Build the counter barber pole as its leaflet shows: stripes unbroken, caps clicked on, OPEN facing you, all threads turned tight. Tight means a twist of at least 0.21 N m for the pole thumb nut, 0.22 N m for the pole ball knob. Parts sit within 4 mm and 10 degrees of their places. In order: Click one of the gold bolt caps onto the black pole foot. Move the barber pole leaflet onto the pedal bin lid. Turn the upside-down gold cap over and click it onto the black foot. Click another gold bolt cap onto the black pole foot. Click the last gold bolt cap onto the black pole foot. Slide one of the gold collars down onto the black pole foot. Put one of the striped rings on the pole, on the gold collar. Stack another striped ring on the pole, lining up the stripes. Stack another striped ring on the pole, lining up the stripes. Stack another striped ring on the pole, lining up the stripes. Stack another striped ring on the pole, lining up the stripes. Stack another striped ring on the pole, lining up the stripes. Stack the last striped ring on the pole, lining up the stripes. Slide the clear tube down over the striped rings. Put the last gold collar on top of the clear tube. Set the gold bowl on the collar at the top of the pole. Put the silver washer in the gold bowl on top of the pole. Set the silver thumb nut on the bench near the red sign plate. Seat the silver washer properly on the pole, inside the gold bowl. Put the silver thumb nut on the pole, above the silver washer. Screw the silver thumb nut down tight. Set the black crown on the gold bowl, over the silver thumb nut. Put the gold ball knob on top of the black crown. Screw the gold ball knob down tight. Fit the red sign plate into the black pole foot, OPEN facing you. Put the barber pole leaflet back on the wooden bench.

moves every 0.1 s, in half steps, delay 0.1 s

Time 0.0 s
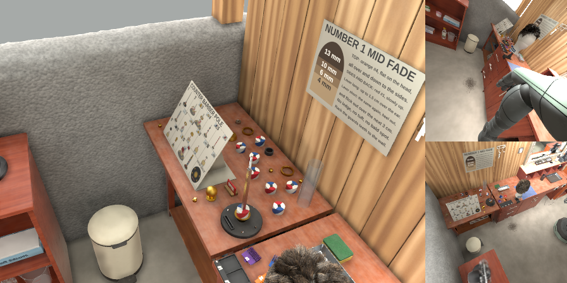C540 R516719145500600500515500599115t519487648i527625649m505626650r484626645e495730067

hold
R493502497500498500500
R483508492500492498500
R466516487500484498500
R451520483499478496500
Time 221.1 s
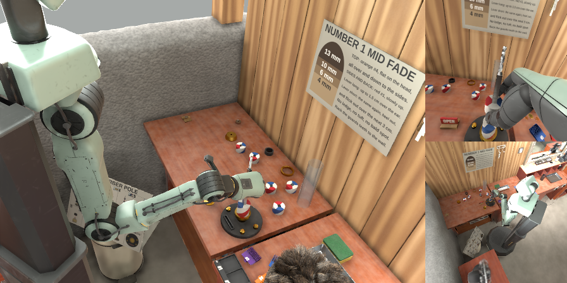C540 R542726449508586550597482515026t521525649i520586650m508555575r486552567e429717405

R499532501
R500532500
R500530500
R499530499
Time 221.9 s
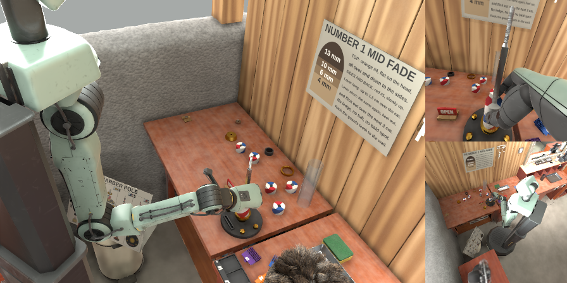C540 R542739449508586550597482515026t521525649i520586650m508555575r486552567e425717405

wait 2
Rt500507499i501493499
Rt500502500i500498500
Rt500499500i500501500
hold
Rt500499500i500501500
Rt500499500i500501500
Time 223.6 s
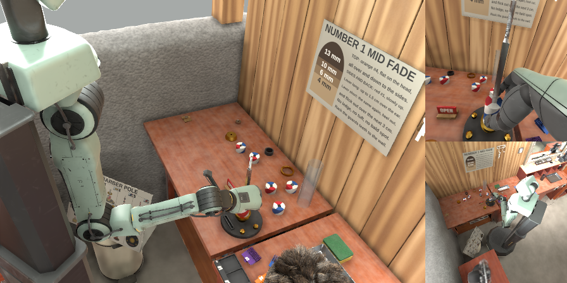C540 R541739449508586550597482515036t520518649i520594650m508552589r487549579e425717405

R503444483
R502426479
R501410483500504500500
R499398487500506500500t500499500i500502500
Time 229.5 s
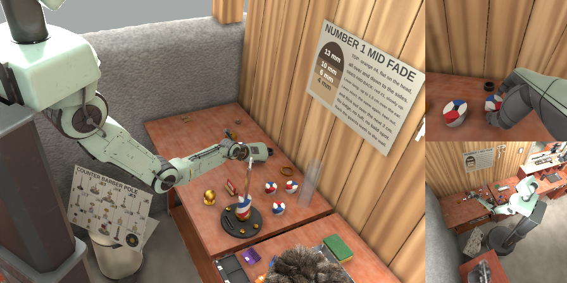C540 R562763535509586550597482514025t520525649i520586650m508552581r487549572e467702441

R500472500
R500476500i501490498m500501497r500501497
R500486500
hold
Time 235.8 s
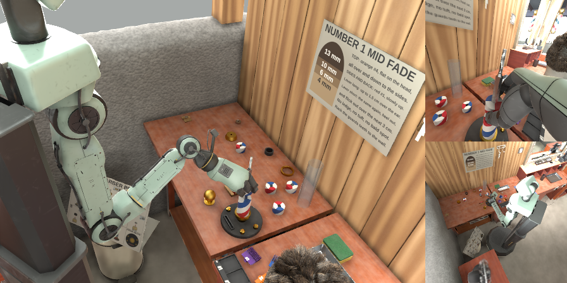C540 R541724450543586525574482435025t520525649i520585650m508554576r487552568e428717404

R500530500
R500528500
R500524500
R500516500t500511498
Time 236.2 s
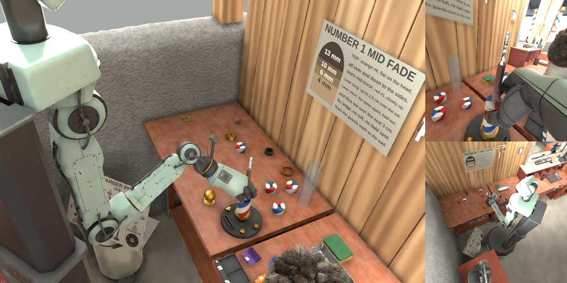C540 R541730450543586525574482435025t520525649i520585650m508554576r487552568e426717403

hold
hold
Rt500509498i501491499
Rt500504499i501496499
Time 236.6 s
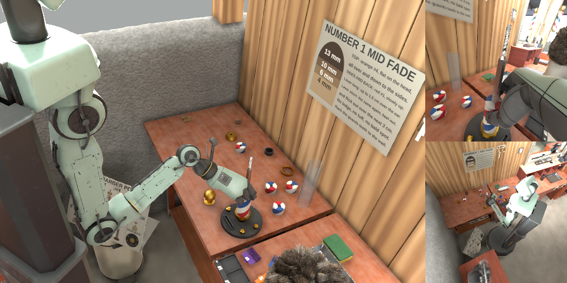C540 R541732450543586526574482435025t520525649i520586650m508554576r487552568e426717403

Rt500499500i500499500
Ri500501500
Rt500499500
Ri500501500
Rt500498500i500502500
Rt500494500i500506500m500499502r500499502
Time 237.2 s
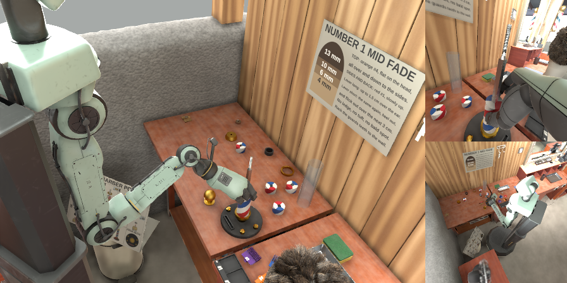C540 R541732450543586525574482435029t521523649i519588650m508554576r487552568e426717403

Rt499494500i500506500m500499507r500498506
Rt499496500r500499506
Rt499499500m500500507r500499506
Rm500500507r500499505
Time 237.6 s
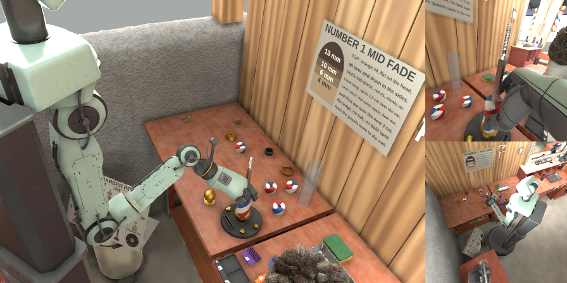C540 R541732450543586525574482435037t520517649i519594650m508553583r487550574e426717403

Rm500499506r500498505
R497488497
R495472494
R490452490m500500501
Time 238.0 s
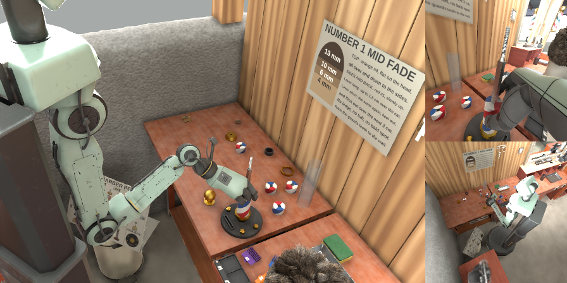C540 R540730449543586525574482435036t519518649i519594650m508552589r487548579e426717403

R488432487
R490414490
R496402496i500501500
R503388503500502500500t500499500
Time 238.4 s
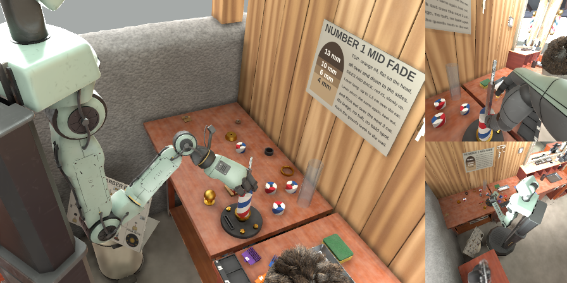C540 R538714447544586526574482435036t519518649i519594650m508552590r487548579e428717404

R507376507i500501500
R518382519i500501500
R530400535
R545420551499498501500
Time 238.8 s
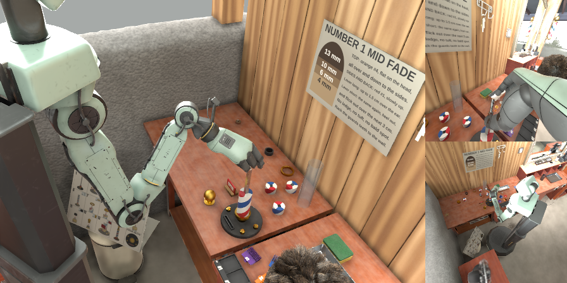C540 R541688450544586526573482434038t519517649i519595650m508552590r487548579e445715417

R565452573499496501500
R580490589500494500500
R579536588501490499500
R567574577501486499500
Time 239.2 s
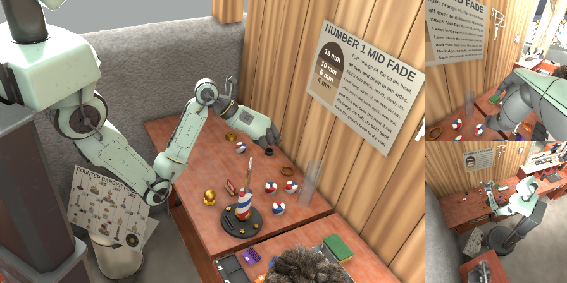C540 R558683469542587527576482438038t519517649i519595650m508552590r487548579e464706434

R549602561501482499500
R537620548503478497500
R524630535503476497500
R519634526501476499500
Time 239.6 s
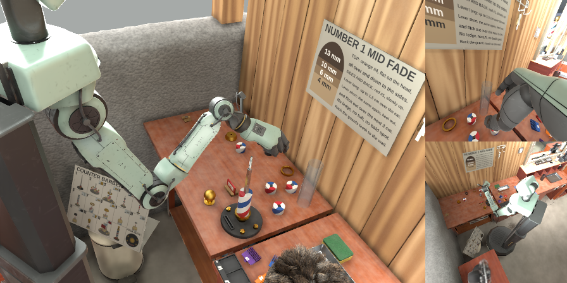C540 R566704480538587532584482449038t519517649i519595650m508552590r487548579e461708430

R515636522503478497500
R512634522503478497500
R509630519501478499500
R508620514501482499500
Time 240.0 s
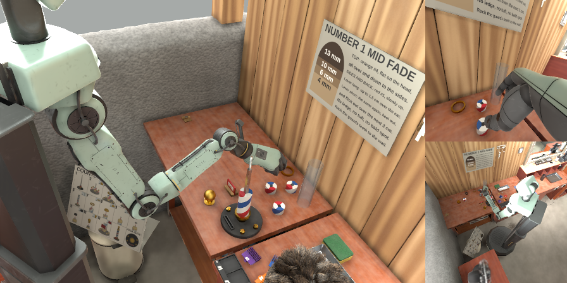C540 R570733485532587538591482464038t519517649i519595650m508552590r487548579e454712423

R504602510501488499500
R501580504501494499500
R499556501
R496536498
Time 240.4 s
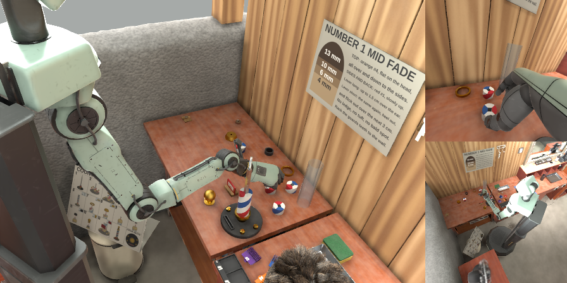C540 R571754488529587541594482471038t519517649i519595650m508552590r487548579e453713421

R497516497
hold
hold
R510510505
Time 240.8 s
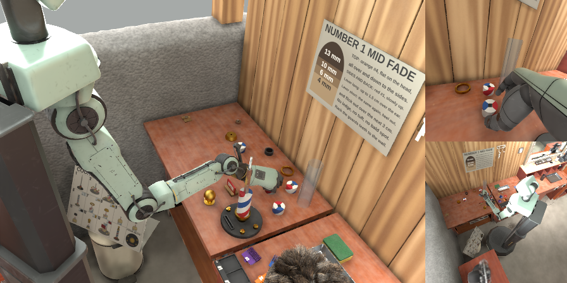C540 R570756488530586541594481471038t519517649i519595650m508552590r487548579e453713421

R518522511
R518530511
R512534508
R504530502
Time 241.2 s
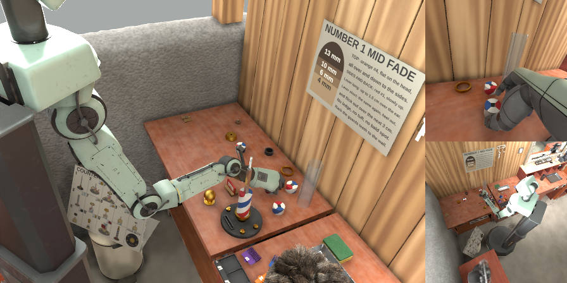C540 R574763490529587541594482471038t519517649i519595650m508552590r487548579e457711424

R500518500
R500508500
R500506500
hold
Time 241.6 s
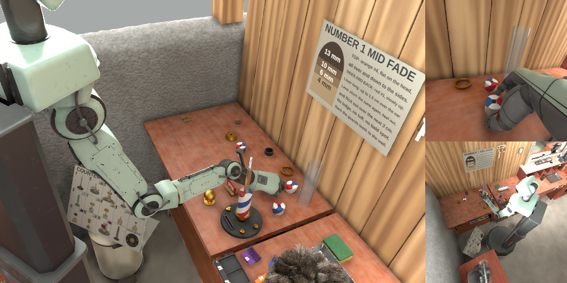C540 R574765490530586541594482471038t520517649i519595650m508552590r487548579e457711424

R500504500500500500500t500502500i500498500
Rt500505500i500495500
hold
Rt499505500i500495500
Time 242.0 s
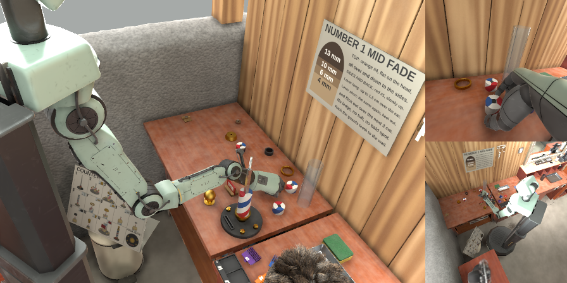C540 R574765489529586541594482471034t520519649i519592650m508552590r487548579e457711424

Rt499504500i500495500
Rt499504500i500495500
Rt499504500i500495500
R500502500t499504500i500495500
Rt499502500i500498500
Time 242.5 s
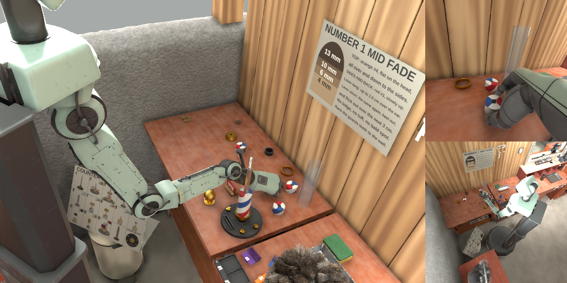C540 R574765490529586541594482471026t520524649i519586650m508552590r487548579e457711424

Rt500506499i501495499m500500498r500500498
Rt500510498i502491498m500499496r500500496
Ri501490498
Rt500511498i501489498m500500496r500500496
Rm500500496r500500497
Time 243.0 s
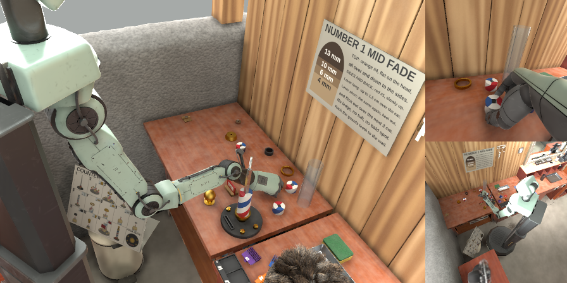C540 R574765489529586541594482471024t521525649i520585650m508552585r487548575e457711424

Rm500500496r500500497
R500494500m500500496r500501497
R500486500
R501478501m500500496r500501497
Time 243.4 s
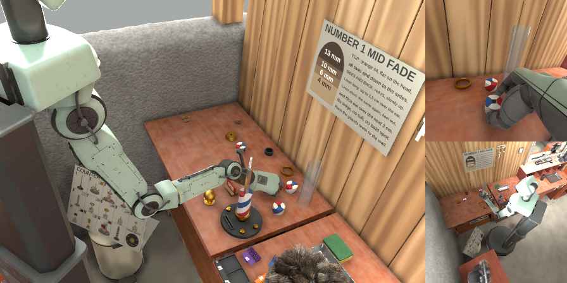C540 R574765489529586541594482471024t520525649i520585650m508552581r487549571e457711424

R500474500
R500472500m500501497r500501498
R500476500
R500486500m500502499r500502499
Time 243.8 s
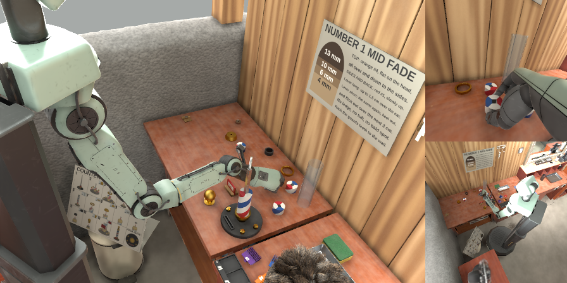C540 R574758489530586541594482471025t520525649i520585650m508553576r487550569e456711423

hold
hold
R497484500
R493464498
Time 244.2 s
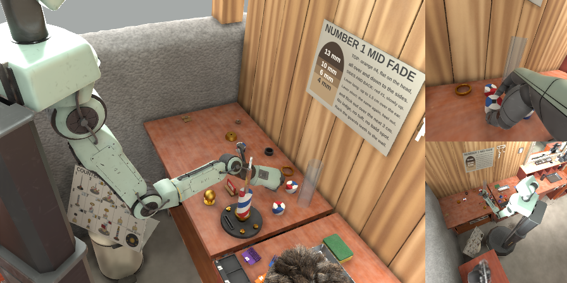C540 R574757489530586541594482471025t520525649i520585650m508554576r487552568e456711423

R487440498500498500500
R482418498
R477394496
R473378492500498500500
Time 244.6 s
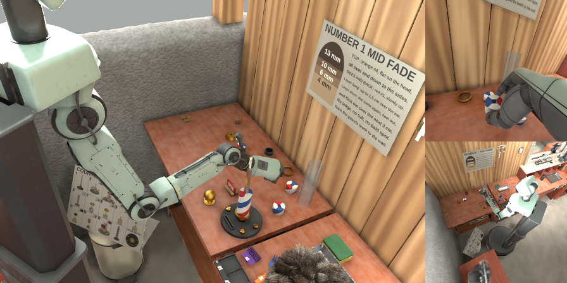C540 R570739489530586541594481471025t520525649i520585650m508554576r487552568e454712422

R471370486500496500500
R468368480499492501500
R469370469499488501500
R468374456501484501500
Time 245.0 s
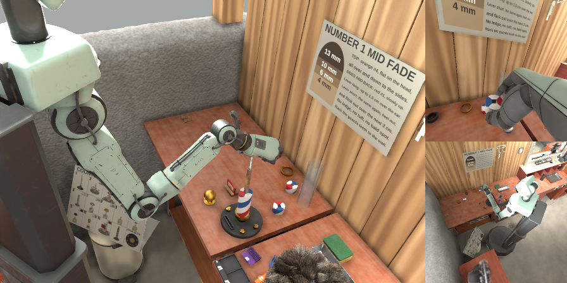C540 R563710484528586543595481477025t520525649i520585650m508554576r487552568e455712422

R465380442501480501500
R464388429499474501500
R463398417499470501500
R462408407499468501500
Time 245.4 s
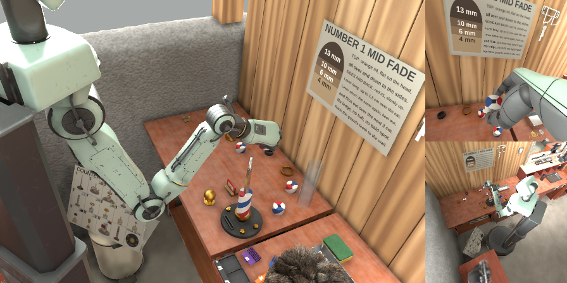C540 R554686470520586547598481494025t520525649i520585650m508554576r487552568e462710419

R458418405499470501500
R452434411500478503500
R456478432500492503500
R465520459499502501500
